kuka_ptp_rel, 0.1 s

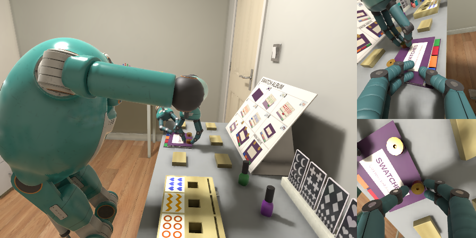R joints 99 37 -74 98 -97 88 -65, 457 -12 31, -1 -1 -100, 84 -55 0, 27, tips 0 -23 145, 12 22 147, -12 22 146. L joints 31 69 -34 125 -81 26 -160, 399 99 28, 27 -86 -43, -93 -11 -36, 7, tips 0 12 145, 12 -12 146, -12 -12 147. Torso joints 419. Base. Camera 294 -836 388, 13 94 -31, 99 -13 3

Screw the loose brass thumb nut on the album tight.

R: PTP_REL {A1 0.43, A2 0.08, A3 -0.51, A4 0.10, A5 0.26, A6 -0.15, A7 -11.84}
R: GRIP(27.3)
L: GRIP(14.6)
